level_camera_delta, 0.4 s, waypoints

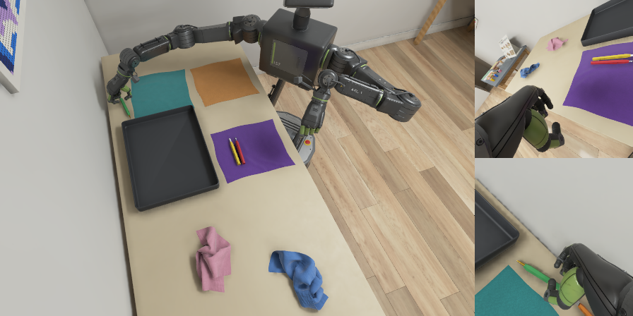R -532 1010 927, 0 100 0, -87 0 -50, 13, tips 17 27 106, 17 66 108, 6 44 74, -10 40 66, -21 39 59. L 272 930 697, -1 100 0, 40 0 92, 17, tips 17 -24 106, 17 -69 108, 7 -44 74, -10 -40 66, -22 -39 59. Base. Camera 1835, 0 85 52, 100 0 0

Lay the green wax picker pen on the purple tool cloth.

R500507501500500500501t500499500i500501500m500500500r500500499l500500499 L500500500500500500499t500499500i500499500m500500499r500500500l500500499 B500500500
